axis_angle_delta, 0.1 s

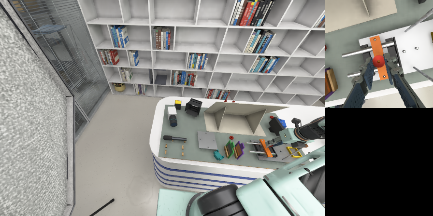R 425 -467 113, 25 0 -97, 0 -100 0, 24. Base. Camera 1 143 787, 69 7 -72, 11 -99 0

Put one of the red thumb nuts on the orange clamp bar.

position: 0.0 0.0 -0.7; rotation: -0.99 -0.10 -0.04 0.4; gripper: 1.3
base: 0.0 0.0 0.0
